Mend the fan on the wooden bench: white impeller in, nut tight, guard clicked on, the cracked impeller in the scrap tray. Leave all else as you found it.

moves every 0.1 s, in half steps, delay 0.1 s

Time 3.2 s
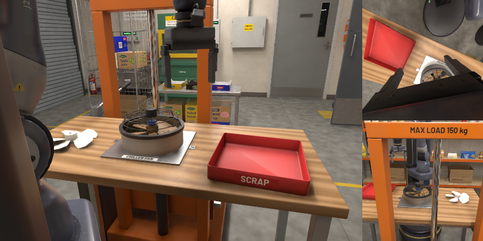C519 R504525400499600500410499456110e451440339

hold
B504502497
B514506488
B528511476
B541516466
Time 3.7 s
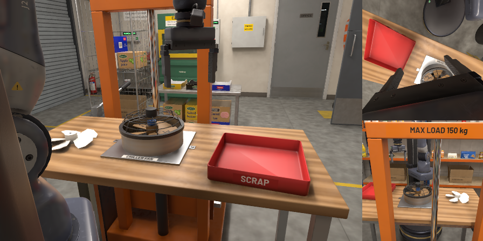C519 R503525402499600500408499460110e448440343

B549519459
B554521455
B553520456
B550519458
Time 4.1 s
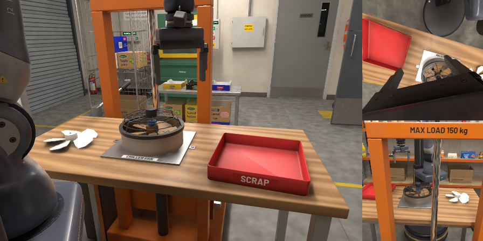C519 R497525410499600500404499471110e435440359

R500500500 B542516465
B530512475
B516507486
hold
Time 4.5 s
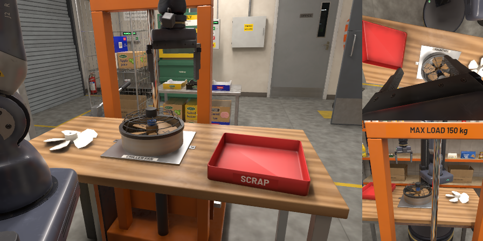C519 R494525416499600500402499479110e428440370

hold
hold
hold
hold
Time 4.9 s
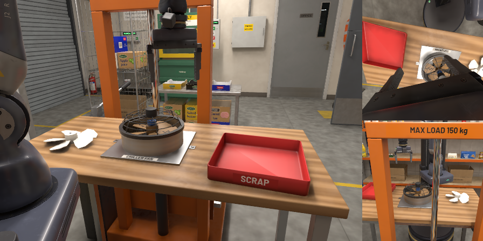C519 R494525416499600500402499479110e428440370

hold
hold
R484512525500510500460
R468524551500520500460
R458534570500526500460
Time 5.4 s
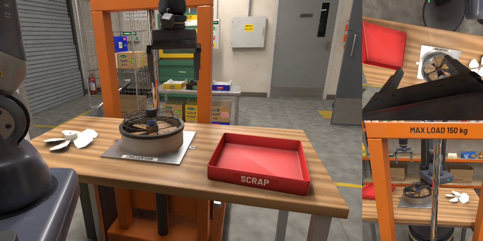C519 R492527419499600500401499484104e428440372

R454538580500532500463
R449540583502534500500
R449540583502536500500
R449540583502536500500
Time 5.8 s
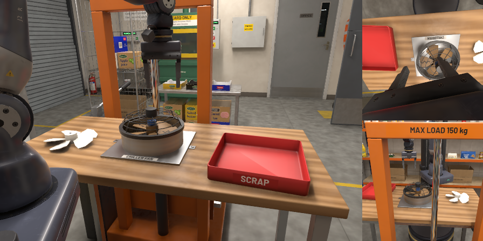C519 R482535436500600500400500508068e430442380

R454536578502534500500
R459530566502530500500
R471522549500522500500
R484512527500512502500
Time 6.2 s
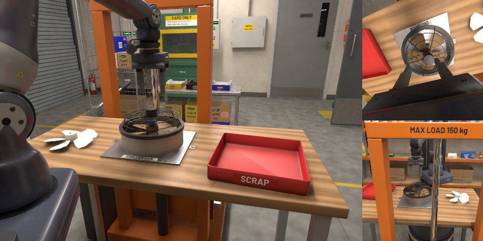C519 R472542452501600500405501531063e431446389

hold
hold
hold
hold
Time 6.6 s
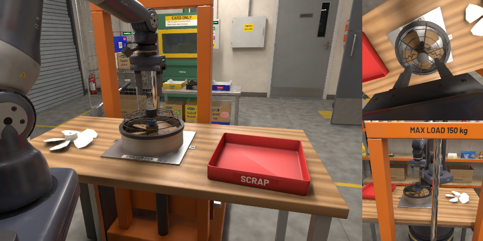C519 R471544454500600500406500534063e431446390

hold
hold
R499498496
hold
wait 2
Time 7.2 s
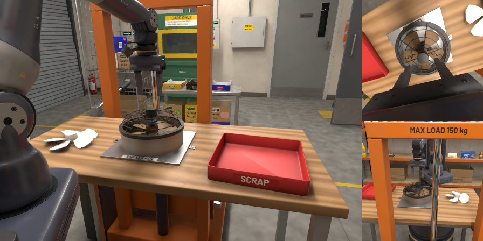C519 R471543454500600500406500534063e431446390

R500524500
R500548500
R500560500
R500560500
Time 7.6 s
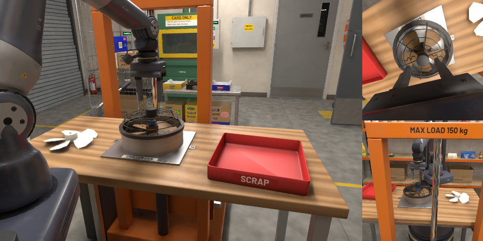C519 R471552454500600500406500534063e433448393

R500550500
R500534500
R500518500
hold
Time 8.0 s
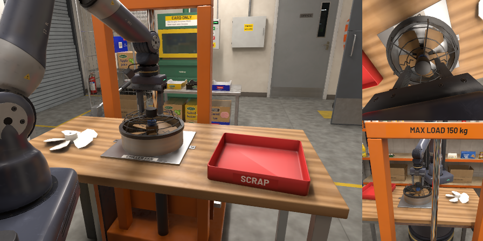C519 R471560454500600500406500534063e435450397

hold
hold
R500500500500500498460
R500500500500500498460
R500500498500500500460
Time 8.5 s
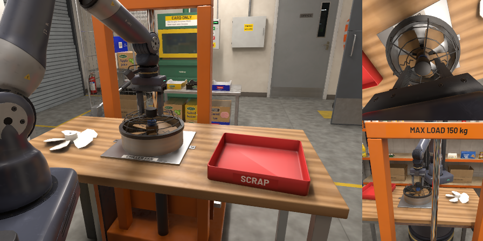C519 R471560454500600500406501534063e435450397

R500498498
hold
R500498500502500500460
R500500498502500500460
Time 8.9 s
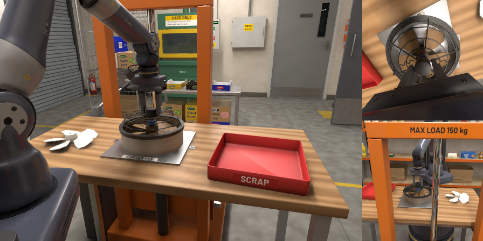C519 R471560454500600500406500534040e435450397

R500500498500500500460
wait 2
R500492498
R500480498
R500460498
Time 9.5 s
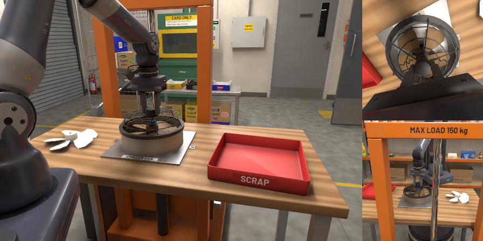C519 R471559454500600500406500534039e435450396

R500434498
R493440506
R484450518
R465464540
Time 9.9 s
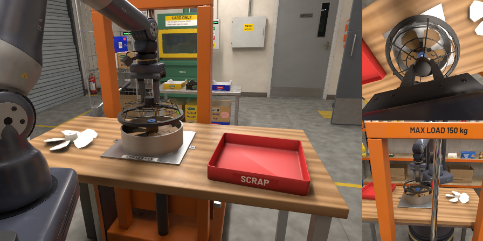C519 R469546457500600500406500534039e431447392

R446480565
R434494581
R430504583
R428512584
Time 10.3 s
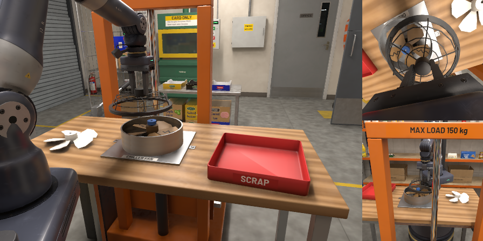C519 R455546474500600500406501534039e428450401

R430518583
R430522583
R432528583
R434532581
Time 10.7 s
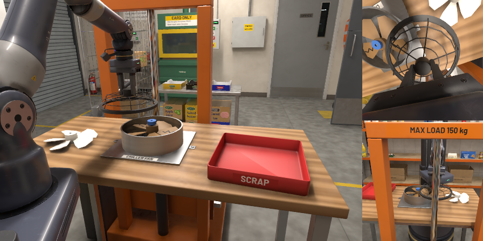C519 R442551490500600499406501534039e424458414

R435538578
R437546576
R439556571
R449566560
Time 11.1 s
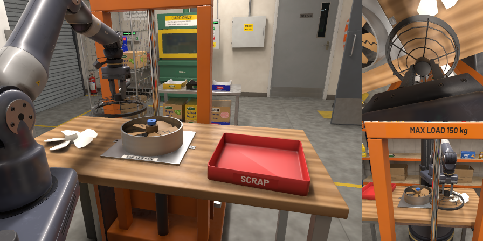C519 R426563509501600499406501534039e419472428

R464576544
R478570528
R490554511
R500530500
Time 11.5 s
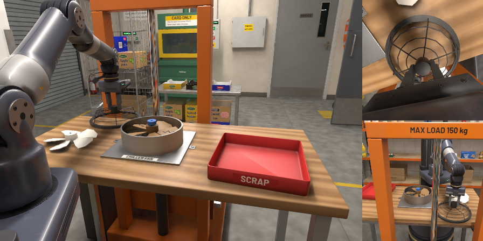C519 R422577514500600500406501534039e416483436

R503512497
hold
hold
R500500498500500500513
hold
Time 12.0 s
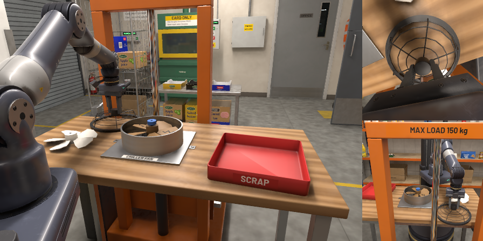C519 R422577514500600500406500534039e416483437

hold
hold
R501488498
R501468498
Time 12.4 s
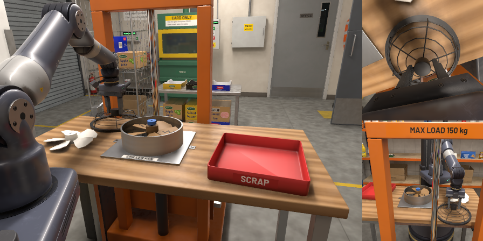C519 R422578514500600500406500534052e416483437

R505450495502504500500
R507442488500510500500
R517440477500524500500
R528446464500544500500
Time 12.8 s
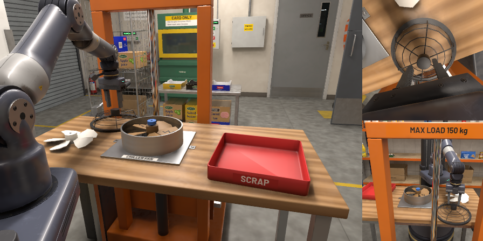C519 R424566512501600500410500543052e417477432

R538450453500562500500
R542454446500576502500
R544460444500582502500
R546464443500586500500
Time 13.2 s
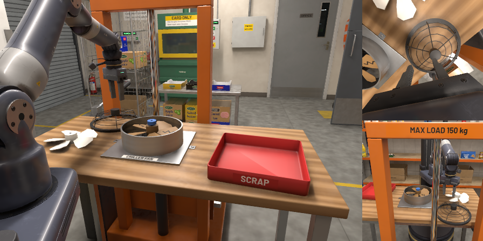C519 R433556501500600500444500583052e421465423

R546470443500584500500
R549474440500584500500
R550476438500584500500
R550480438500586500500
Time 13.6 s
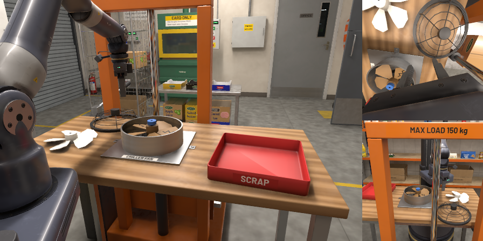C519 R441551490500600500495500600052e424457413

R548484438500584500500
R548488438500582500500
R550492438500584500500
R550498438500584500500
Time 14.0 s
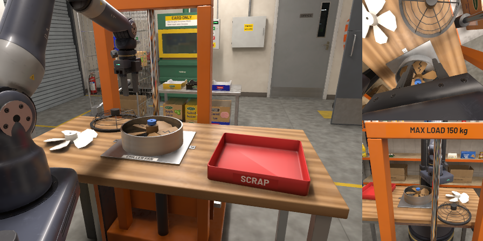C519 R453548476500600500562500579052e427452404

R550504438502584500500
R549510440502584500500
R547520441500584500500
R544532446500582500500
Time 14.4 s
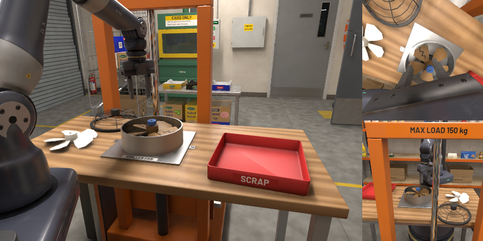C519 R463549464500600501594499535052e431449397

R538546453500578500500
R530558464500570500500
R521562476500552500500
R509554487500528500500
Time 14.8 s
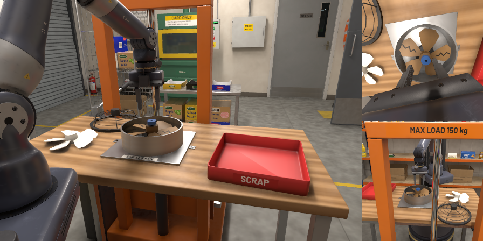C519 R470560455500600500598500480052e435451398

R503544495500514500500
R500534500
R500522500
hold
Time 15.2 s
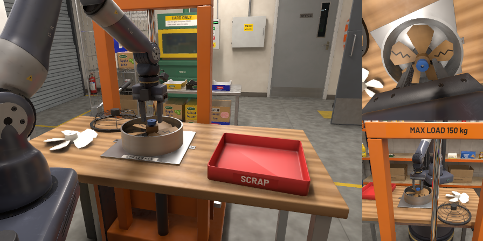C519 R471569454500600500596500471052e438453401

R500500498
hold
hold
R500498498500500500460
R500500498500500500460
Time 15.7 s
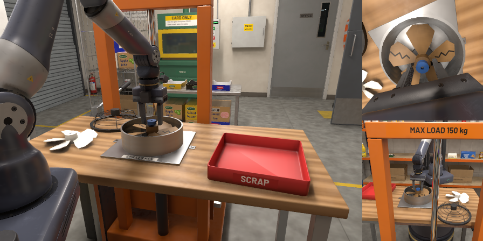C519 R471570454500600500596500471048e438453401

R500500498500500500460
R500500500500500500461
hold
R500498500
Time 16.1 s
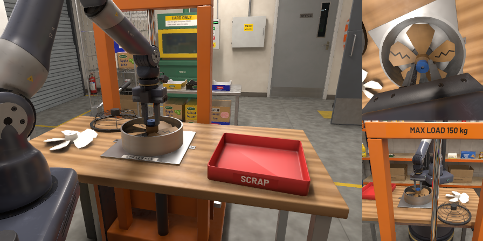C519 R471570454500600500596500471031e438453401

R500498500500476500500
R500498500500436500500
R500498498500406498500
R500498498500396498500
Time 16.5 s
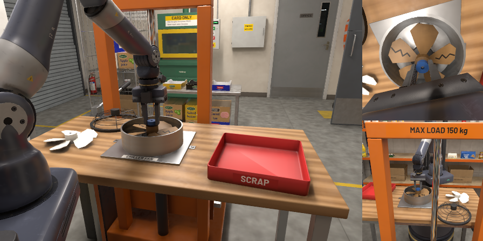C519 R471570454500600500599500511031e438453401

R500498498500398498500
R500498498500398498500
R500498498500398498500
R500498498500396498500
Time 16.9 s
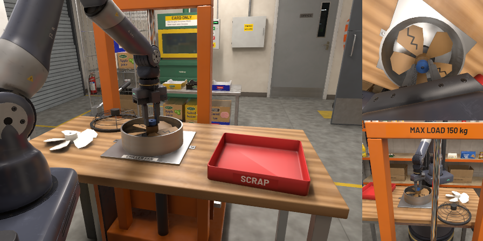C519 R471570454499600501563500577031e438453401

R500496498499398496500
R500496498499398496500
R500496498500394498500
R500496498500396498500
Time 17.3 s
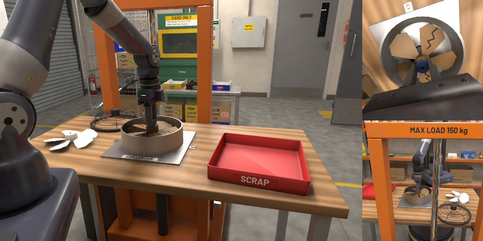C519 R471570454500600500502500600031e438453401

R500496498500396498500
R500496498500398498500
R500496498498398499500
R500496498498396499500
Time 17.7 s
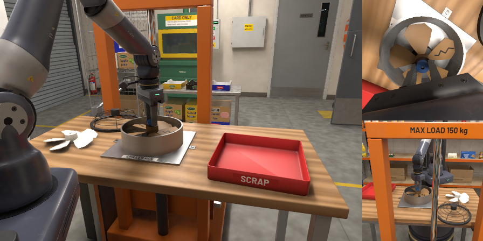C519 R471570454500600501426499567031e438453401

R500496498499394496500
R500496498499398496500
R500496498499396496500
R500496498499398496500
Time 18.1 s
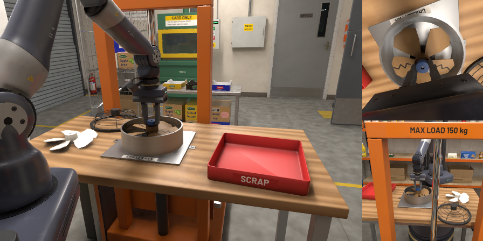C519 R471570454499600501400499505031e438453401

R500496498499396496500
R500496498499396496500
R500494498499396496500
R500494498499396496500
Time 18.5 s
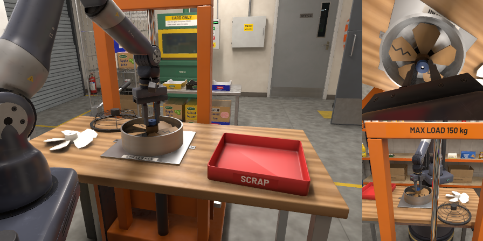C519 R471570454499600500425499434031e438453401

R500494498499396496500
R500494498501398498500
R500494498500398498500
R500494498500396498500
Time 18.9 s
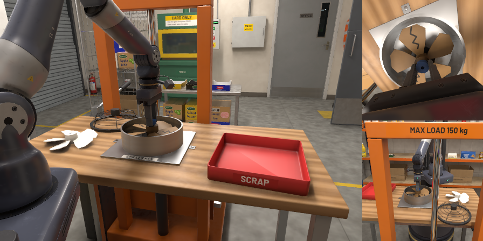C519 R471570454500600500502500400031e438453401

R500494498500396498500
R500494498500398498500
R500494498500422498500
R500494498500460498500
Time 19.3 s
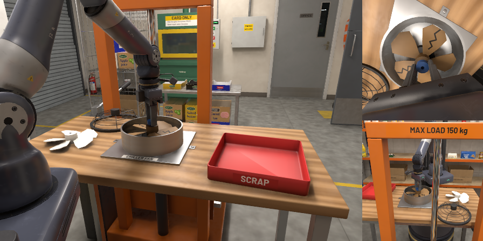C519 R471570454500600500562500422031e438453401

hold
hold
R500494498500500498510
hold
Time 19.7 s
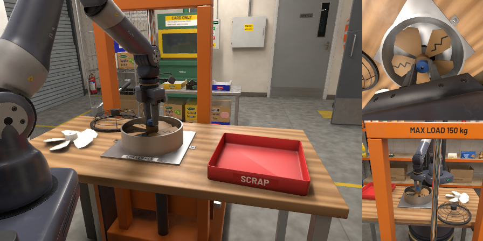C519 R471570454500600500570500428031e438453401

hold
hold
R500500498500508500500
R500500500500544500500
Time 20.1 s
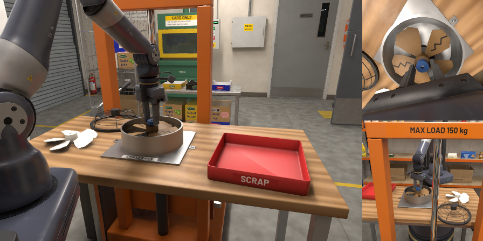C519 R471569454500600500568500427041e437453401

R500500500500584500500
R500502498502602500500
R500502498502608500500
R500500498502608501500
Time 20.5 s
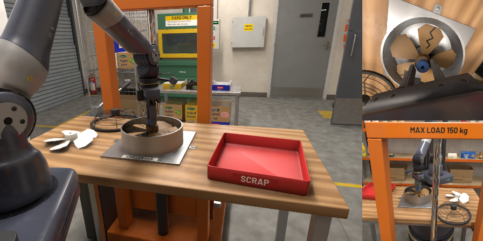C519 R471569454501600500516500401041e438453401

R500500500500608502500
R500500498500608502500
R500500498500606500500
R500498498502606500500
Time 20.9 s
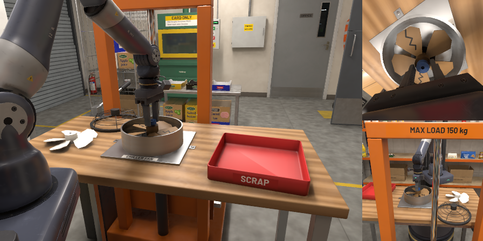C519 R471569454500600500432500427041e438453401

R500498500502606500500
R500498500500608502500
R500500498500608502500
R500500498502606500500
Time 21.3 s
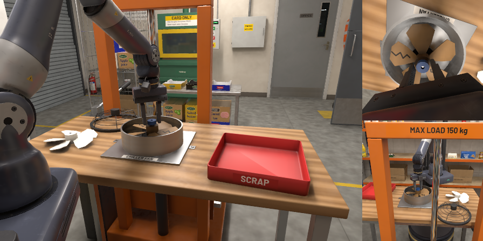C519 R471569454500600500401500488041e438453401

R500498498502606500500
R500498500500606502500
R500500500500608502500
R500500498502608500500
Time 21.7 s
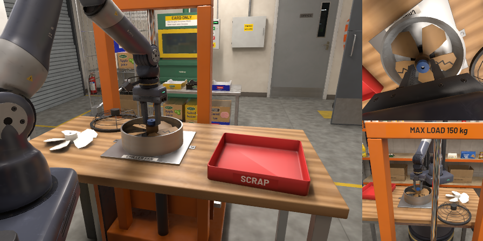C519 R471569454500600500422500562041e438453401

R498498499502606500500
R498498499502608501500
R500500500500606502500
R502500500500608502500
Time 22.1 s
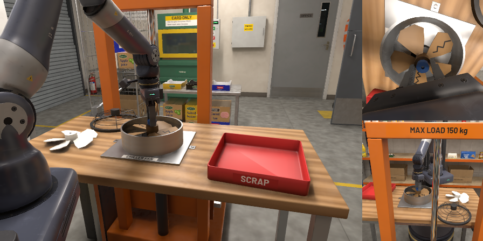C519 R471569454500600500491500600041e438453401

R500498500502598500500
R500498498502564500500
R500500498500524500500
R500500498
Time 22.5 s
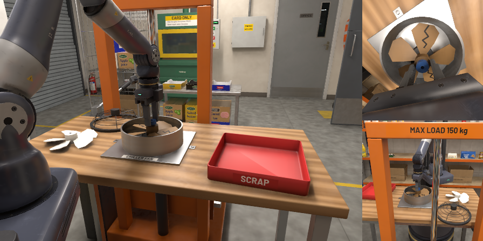C519 R471569454500600500546499589041e438453401

hold
R500498498500498500460
hold
hold
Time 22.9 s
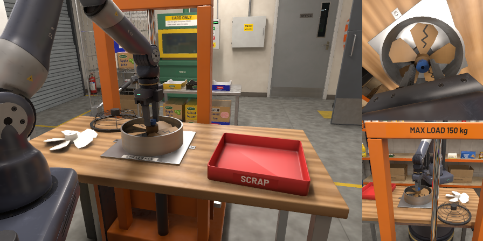C519 R471569454500600500546500589031e438453401

hold
R498500499500494500500
R498498500500456500500
R498498500500416500500
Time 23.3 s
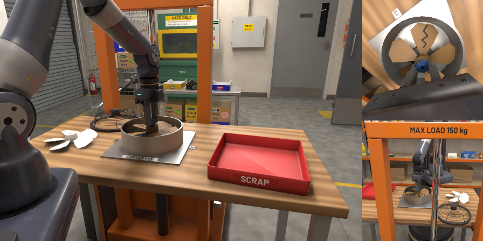C519 R471569454500600500541500591030e438453401

R498498500500396498500
R498498499498392499500
R498498499498392499500
R498498499498392499500
